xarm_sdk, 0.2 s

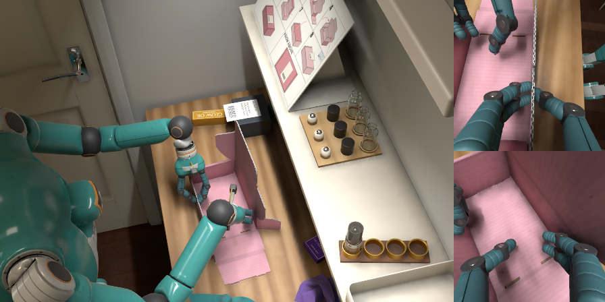R 539 -28 44, 32 41 -85, 81 -59 2, 42, tips 0 -30 146, 12 29 146, -12 29 146. L 461 79 41, -6 -49 -87, -99 13 0, 0, tips 0 11 144, 12 -3 145, -12 -2 144. Base. Camera 208 -948 1595, 21 58 -79, 91 -40 -6
right.set_servo_cartesian([539.4, -27.5, 44.1, 178.8, -31.5, 54.5])
right.set_gripper_position(283)
right.move_thumb(0.0, -30.4, 145.7)
right.move_index(11.5, 28.9, 146.3)
right.move_middle(-11.5, 28.5, 146.5)
left.set_servo_cartesian([461.3, 78.5, 40.8, -179.8, -29.9, -97.8])
left.set_gripper_position(0)
left.move_thumb(0.0, 11.3, 143.6)
left.move_index(11.5, -2.7, 144.9)
left.move_middle(-11.5, -2.3, 143.7)
base.move(0.0, 0.0, 0.0)

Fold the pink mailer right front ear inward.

right.set_servo_cartesian([518.3, -66.0, 45.2, 177.5, -30.5, 61.5])
right.set_gripper_position(287)
right.move_thumb(0.0, -30.6, 145.8)
right.move_index(11.5, 29.3, 146.4)
right.move_middle(-11.5, 28.9, 146.5)
left.set_servo_cartesian([460.1, 78.6, 26.9, -180.4, -29.4, -97.1])
left.move_thumb(0.0, -10.1, 132.3)
left.move_index(11.5, 14.1, 136.4)
left.move_middle(-11.5, 11.4, 137.3)
base.move(0.0, -0.1, 0.0)
